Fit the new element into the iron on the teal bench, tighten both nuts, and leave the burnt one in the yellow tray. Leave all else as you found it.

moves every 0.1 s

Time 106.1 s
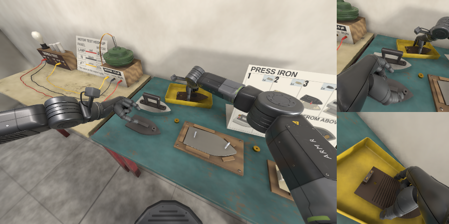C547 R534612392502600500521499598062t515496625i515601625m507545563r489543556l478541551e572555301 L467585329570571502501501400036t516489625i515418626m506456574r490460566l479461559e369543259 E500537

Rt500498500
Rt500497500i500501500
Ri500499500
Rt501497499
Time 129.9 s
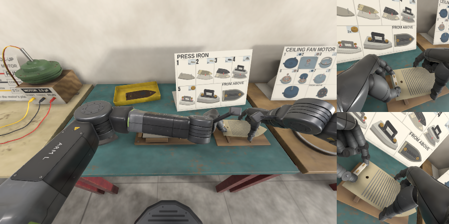C547 R584599321500600500503500600061t516494625i515595626m507545563r490542556l478541551e634549236 L559596322571570499499500400017t515475624i515431625m506455563r490457556l478458551e446564305 E500537

R475471502 L475473501499499499500e477482503
R462478502499499499500e491491533 L462478502e465486500
R453488503 L453488502e457493496
R449496503500499500500 L450496502500499500500e453498493
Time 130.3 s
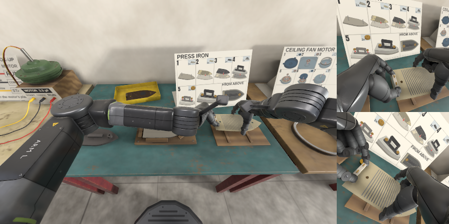C546 R570591323501600499501501600061t515494625i515595626m507545563r490542556l478541551e631547249 L546588323572570499500499400018t515476624i516431625m506455563r490457556l478458551e432558305 E500537

R449499504500499500500 L449500502500498500500e452499490
R449499504500498500500 L449499502500498500500e452499487
R449498504 L449499503e451497483
R449499503500499500500 L449499503500499500500e451497479
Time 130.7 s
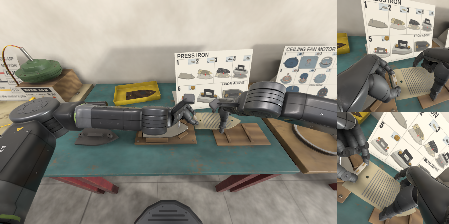C547 R550590325501600499499501600061t515494625i515595626m507545563r490542556l478541551e622545267 L525588325572570501502500400018t515476624i516431625m506455563r490457556l478458551e412557300 E500537

R449498503500499500500 L449499502500498500500e453496476
R448499503501498500500 L449499502e453496472
R449499504501498500500 L449499503499499500500e455495469
R450499504 L450499503500499500500e457494466
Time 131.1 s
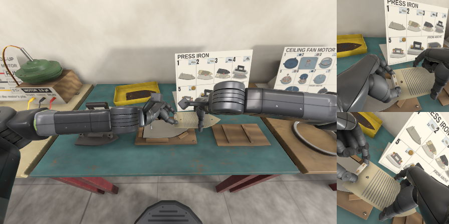C547 R529590327502600499497501600061t516494625i515595626m507545563r490542556l478541551e607543284 L505588327572570502504499400018t515476624i516431625m506455563r490457556l478458551e393556289 E500537

R449499503500499500500 L449500502500498500500e460494463
R449499503500498500500 L450499502e463493461
R451499503 L451499502500499500500e467493460
R457501503 L457501502500499500500
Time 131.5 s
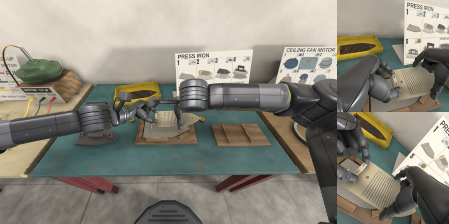C547 R509591329502600499495502600061t515494625i515595626m507545563r490542556l478541551e588542296 L484588328572570504506499400018t515476624i516431625m506455563r490457556l478458551e377553273 E500537

R467505502501499501500 L467504502500499500500
R479509501 L479509501
R491512500 L490512500
R498511500 L498511500
